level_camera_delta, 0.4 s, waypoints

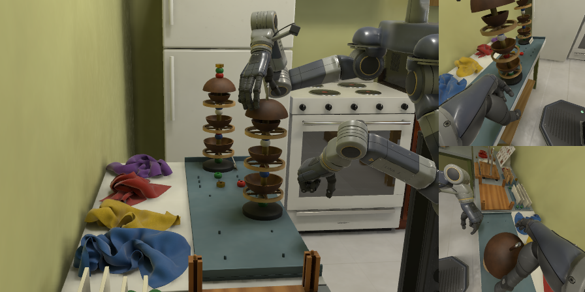R 137 253 1312, 26 97 -3, -51 11 -85, 96, tips 15 -27 114, 21 120 115, 4 120 116, -12 121 113, -28 115 94. L 269 461 1166, 26 91 34, 79 0 -62, 19, tips 15 -23 125, 16 -71 125, 6 -43 74, -10 -40 66, -22 -39 60. Base. Camera 601, 0 28 96, 100 -1 0

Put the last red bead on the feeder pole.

R479487522496509503500t500500500i500500500m500500500r500500500l500502498 L500500500500500500499t500500500i500500500m500500500r500500500l500500500
